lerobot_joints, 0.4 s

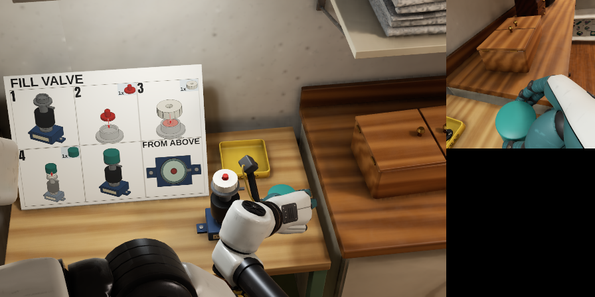R joints -23 43 106 -17 -67 146, 382 -528 146, 70 -13 -70, -19 -98 0, 51, tips 16 14 124, 24 80 125, 6 80 125, -10 42 56, -22 41 51. Torso joints 459. Base. Camera -410 -112 1187, 66 -24 -71, -34 -94 0
{"j1.pos": -22.6, "j2.pos": 43.3, "j3.pos": 106.3, "j4.pos": -16.9, "j5.pos": -66.8, "j6.pos": 146.3, "grip.pos": 53, "thumb_x.pos": 15.7, "thumb_y.pos": 13.8, "thumb_z.pos": 124.4, "index_x.pos": 23.9, "index_y.pos": 79.7, "index_z.pos": 125.1, "middle_x.pos": 6.3, "middle_y.pos": 80.2, "middle_z.pos": 125.1, "ring_x.pos": -10.5, "ring_y.pos": 42.1, "ring_z.pos": 56.2, "little_x.pos": -21.9, "little_y.pos": 41.5, "little_z.pos": 50.7, "t1.pos": 459.1, "forward.pos": 0.0, "left.pos": 0.0, "turn_left.pos": 0.0}

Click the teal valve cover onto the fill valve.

{"j1.pos": -17.7, "j2.pos": 40.0, "j3.pos": 117.4, "j4.pos": -14.4, "j5.pos": -73.0, "j6.pos": 132.2, "grip.pos": 38, "thumb_x.pos": 18.4, "thumb_y.pos": 52.8, "thumb_z.pos": 112.7, "index_x.pos": 21.8, "index_y.pos": 58.1, "index_z.pos": 121.1, "middle_x.pos": 6.0, "middle_y.pos": 58.5, "middle_z.pos": 119.1, "ring_x.pos": -10.7, "ring_y.pos": 42.4, "ring_z.pos": 55.9, "little_x.pos": -21.5, "little_y.pos": 41.4, "little_z.pos": 50.7, "t1.pos": 459.0, "forward.pos": 0.0, "left.pos": 0.1, "turn_left.pos": 0.0}
